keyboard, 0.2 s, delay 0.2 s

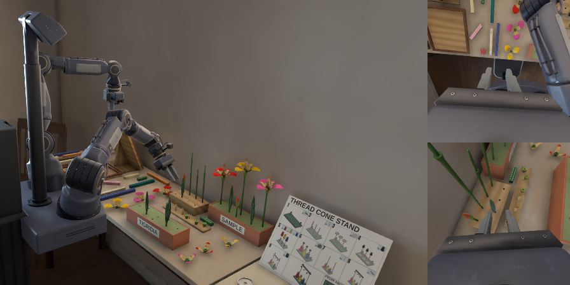R -132 780 1822, 60 75 -28, -41 -1 -91, 30. L -440 490 1841, 0 100 0, 69 0 -72, 32. Base. Camera 925, 2 30 95, 100 -8 0

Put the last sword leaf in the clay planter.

-
